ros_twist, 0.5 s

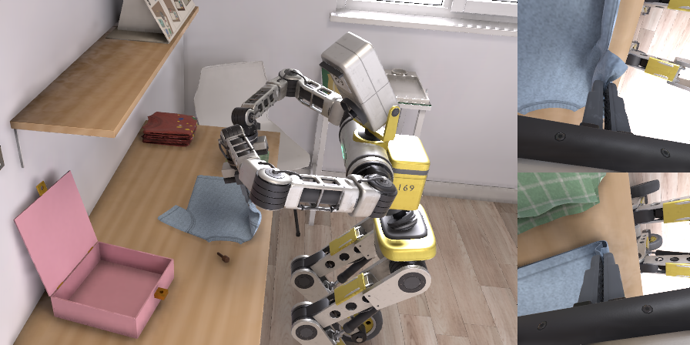R 363 -172 48, -27 1 -96, -96 4 27, 3. L 375 57 96, -28 0 -96, -96 5 28, 4. Base. Camera 347 1376 1002, 1 -85 -53, -100 -4 6

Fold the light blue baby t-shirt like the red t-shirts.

right_twist: {linear: {x: 0.034, y: -0.001, z: -0.007}, angular: {x: 0.00, y: 0.25, z: 0.00}}
right_gripper: {position: 0.005}
left_twist: {linear: {x: 0.079, y: -0.003, z: -0.016}, angular: {x: -0.09, y: 0.24, z: -0.27}}
left_gripper: {position: 0.006}
cmd_vel: {linear: {x: 0.000, y: 0.000}, angular: {z: 0.000}}
